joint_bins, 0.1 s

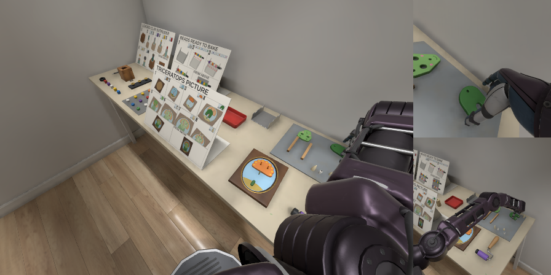R joints 110 72 137 49 -97 -34 -70, 229 -753 35, 16 7 -98, 46 -89 1, 50, tips 13 -4 105, 12 82 106, 5 36 63, -9 33 55, -18 33 50. Torso joints 612. Base. Camera 121 -40 553, 60 -30 -74, -45 -89 0

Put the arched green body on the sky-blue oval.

121 129 136 126 127 130 129 158 128 128 128 128 128 128 128 128 128 128 128 128 128 128 128 128 128 128 128
